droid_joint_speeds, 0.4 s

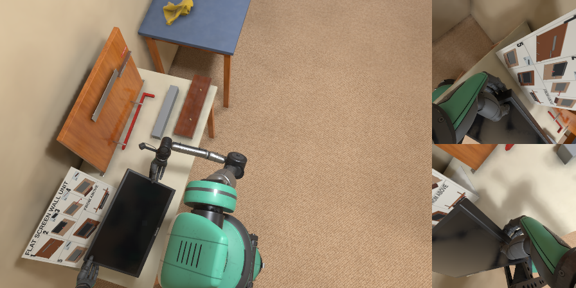R joints -21 37 26 118 74 -85 80, 355 -296 881, 7 91 -40, 37 -40 -84, 23, tips 13 43 122, 21 80 125, 4 82 126, -13 80 121, -28 76 110. L joints 75 55 -88 96 -84 41 -69, 536 99 911, 6 -94 -32, -39 -32 86, 24, tips 10 -29 123, 22 -67 125, 4 -69 127, -13 -74 123, -28 -74 110. Torso joints 286. Base. Camera -36 2 2302, 7 -35 -93, -99 -16 -2

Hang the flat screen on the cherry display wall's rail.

[0.00, 0.00, 0.00, 0.01, 0.00, 0.00, 0.01, 0.92, 0.002, -0.002, 0.001, 0.000, 0.000, 0.000, 0.001, -0.003, -0.002, 0.000, 0.000, 0.000, 0.000, 0.000, 0.000, 0.00, 0.00, 0.00, 0.00, 0.01, 0.00, -0.01, 0.91, 0.007, 0.000, 0.000, 0.000, 0.000, 0.000, 0.000, 0.000, 0.000, 0.000, 0.000, 0.000, 0.000, 0.004, -0.002, 0.000, -0.011, -0.116, 0.009]
